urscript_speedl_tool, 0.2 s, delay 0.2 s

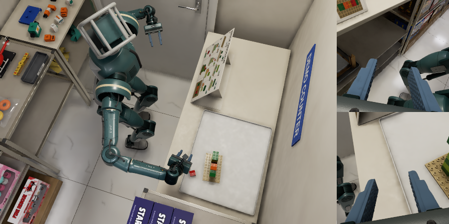R 15 1572 433, 33 65 69, 90 0 -44, 46. L -153 1598 1161, 19 47 -86, -98 0 -21, 46. Base. Camera 1741, -4 92 40, 100 5 0

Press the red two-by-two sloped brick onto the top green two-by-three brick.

speedl(in_tool([-0.028, 0.042, 0.012, -0.55, -0.05, 0.43]), a=5) # right
rq_move(156) # right
speedl(in_tool([0.000, 0.000, 0.000, 0.00, 0.00, 0.00]), a=5) # left
rq_move(148) # left
set_base([0.000, 0.000, 0.00])
